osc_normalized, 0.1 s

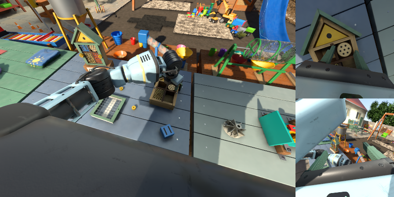R 374 -92 553, 60 80 -7, 74 -52 42, 110. L 617 -19 70, 24 -17 -96, -56 -83 0, 59. Base. Head 15 56. Camera 185 19 531, 54 15 -83, 26 -97 0

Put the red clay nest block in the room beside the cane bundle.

[0.000, 0.000, 0.000, 0.000, 0.000, 0.000, -1.00, -0.032, 0.065, 0.056, 0.026, -0.014, -0.063, -0.06, 0.000, 0.000, 0.000, 0.000, 0.000]
